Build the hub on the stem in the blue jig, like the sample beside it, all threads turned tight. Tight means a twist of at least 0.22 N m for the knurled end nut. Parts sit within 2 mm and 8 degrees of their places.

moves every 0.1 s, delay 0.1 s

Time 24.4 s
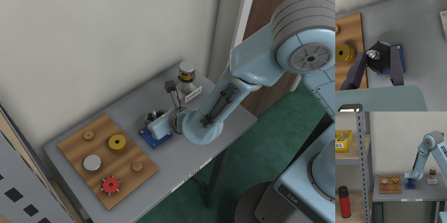C554 R495680383447559560575500566044e554574344

hold
hold
hold
hold
R505497498
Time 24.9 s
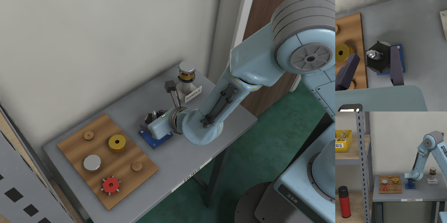C554 R495680383447559560575500566060e554574344

R510493495
R513490488
R512489482500501500505
R505491479500503500500
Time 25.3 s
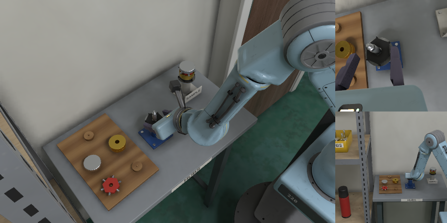C554 R498677381447559560575500566060e557571343

R495495481501504500500e501500488
R481498482501507500500
R471501481501509500500
R463506481501510501500
